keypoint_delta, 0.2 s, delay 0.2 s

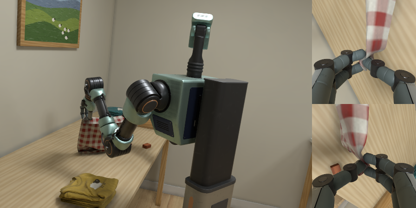R -59 412 1717, -43 84 32, -61 -54 59, 0, tips 0 -6 142, 12 7 145, -12 6 144. L -321 412 1486, -23 84 49, 53 53 -66, 0, tips 0 6 143, 12 -6 144, -12 -7 144. Base. Camera 646, 2 19 98, 99 -12 0

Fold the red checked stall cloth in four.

R520452480469475521473469519t500517490i500485493m500486493 L509449486479482522480470526t500482489i500514493m500514494 B500500500
